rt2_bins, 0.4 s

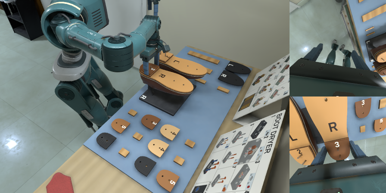R 368 -171 190, 2 -1 -100, -56 -83 0, 73. L 378 230 279, 1 1 -100, 30 -95 0, 92. Base. Camera 348 -972 786, -1 72 -70, 100 1 0

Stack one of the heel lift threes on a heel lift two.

0 128 128 128 128 128 128 52 128 128 128 128 128 128 41 128 128 128
